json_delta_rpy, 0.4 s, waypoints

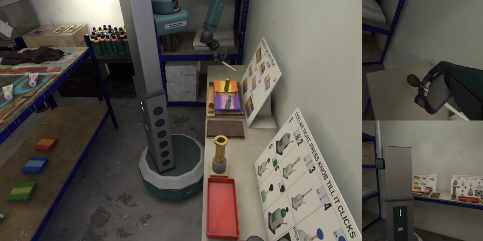R 417 38 78, 3 7 -100, 100 -3 3, 1, tips 18 35 106, 19 56 108, 7 45 63. Base. Camera -360 -1125 735, 29 72 -64, 91 -42 -6

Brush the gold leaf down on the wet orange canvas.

{"arm": {"position": {"x": -16.3, "y": -76.4, "z": 33.4}, "rotation": {"roll": -12.0, "pitch": -1.2, "yaw": 3.7}, "grip": 0.00, "thumb": {"thumb_x": 0.3, "thumb_y": 4.8, "thumb_z": -2.2}, "index": {"index_x": 0.8, "index_y": -5.5, "index_z": -3.3}, "middle": {"middle_x": 0.0, "middle_y": 0.1, "middle_z": 0.0}}, "base": {"forward": 0.1, "left": 0.0, "turn_left": 0.0}}
